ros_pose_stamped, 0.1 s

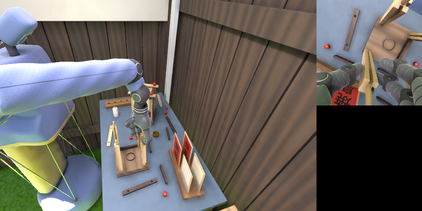R 685 -252 1025, 0 -2 -100, -62 78 -1, 21, tips 0 -21 176, 15 29 178, -15 15 179. Base. Camera 735 -776 1626, 4 80 -60, 100 -1 5
pose: {position: {x: 0.6854, y: -0.2515, z: 1.0255}, orientation: {x: 0.330, y: -0.944, z: 0.008, w: 0.003}}
gripper: {position: 0.0207}
thumb: {thumb_x: 0.0000, thumb_y: -0.0214, thumb_z: 0.1765}
index: {index_x: 0.0152, index_y: 0.0286, index_z: 0.1776}
middle: {middle_x: -0.0152, middle_y: 0.0151, middle_z: 0.1786}
base: {forward: 0.0000, left: 0.0000, turn_left: 0.000}

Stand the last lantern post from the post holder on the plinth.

pose: {position: {x: 0.6875, y: -0.2550, z: 1.0238}, orientation: {x: 0.326, y: -0.945, z: -0.005, w: 0.000}}
gripper: {position: 0.0058}
thumb: {thumb_x: 0.0000, thumb_y: -0.0157, thumb_z: 0.1744}
index: {index_x: 0.0152, index_y: 0.0285, index_z: 0.1777}
middle: {middle_x: -0.0152, middle_y: 0.0058, middle_z: 0.1746}
